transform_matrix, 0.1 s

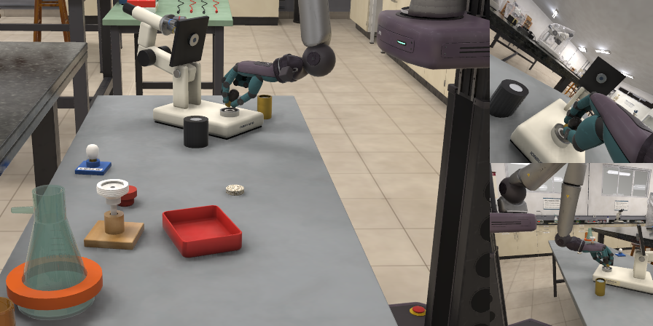R 436 -242 75, 46 -29 -84, 70 -46 54, 6, tips 16 36 123, 23 55 124, 5 59 125, -10 43 56, -22 41 51. Camera 786 1499 529, -20 -92 -33, -98 21 1
matrix: 0.544 0.704 0.456 0.436 0.839 -0.458 -0.293 -0.242 0.003 0.542 -0.840 0.075; gripper: 0.006; thumb: 0.016 0.036 0.123; index: 0.023 0.055 0.124; middle: 0.005 0.059 0.125; ring: -0.010 0.043 0.056; little: -0.022 0.041 0.051

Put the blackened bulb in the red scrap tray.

matrix: 0.544 0.704 0.456 0.437 0.839 -0.458 -0.293 -0.242 0.003 0.542 -0.840 0.076; gripper: 0.000; thumb: 0.016 0.047 0.119; index: 0.022 0.049 0.122; middle: 0.005 0.051 0.121; ring: -0.010 0.043 0.055; little: -0.021 0.041 0.051
